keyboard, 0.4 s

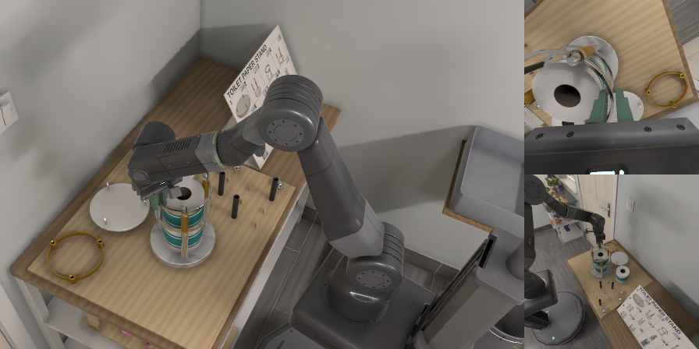R -136 1077 783, 0 100 1, -77 1 -63, 12. Base. Camera 2066, 9 76 64, 99 -11 0

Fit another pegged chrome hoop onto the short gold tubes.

> r17 z40
